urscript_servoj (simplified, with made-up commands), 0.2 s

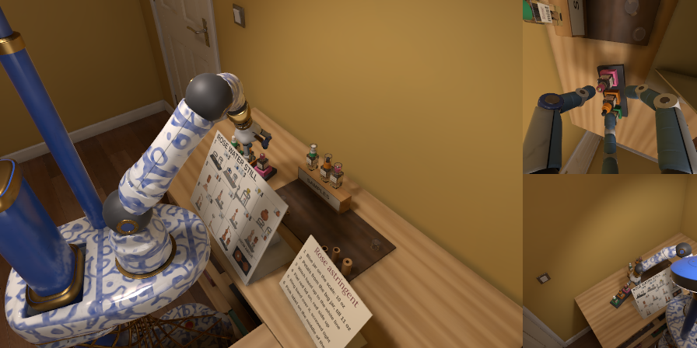R joints 3 40 55 111 -62 37 -85, 459 324 184, 28 21 -94, -96 14 -25, 49, tips 0 -32 147, 28 16 147, -28 16 147. Torso joints 571. Base. Camera 217 -645 978, 19 71 -68, 96 -29 -4
servoj([0.0545, 0.6920, 0.9675, 1.9403, -1.0777, 0.6477, -1.4850])
rq_move(167)
set_thumb([0.000, -0.032, 0.147])
set_index([0.028, 0.016, 0.147])
set_middle([-0.028, 0.016, 0.147])
set_torso([0.571])
set_base([0.000, 0.000, 0.0000])

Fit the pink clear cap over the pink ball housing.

servoj([0.1287, 0.7611, 0.9643, 1.8980, -0.9895, 0.7546, -1.6231])
set_thumb([0.000, -0.033, 0.147])
set_index([0.029, 0.016, 0.147])
set_middle([-0.028, 0.016, 0.146])
set_base([0.000, 0.000, -0.0002])
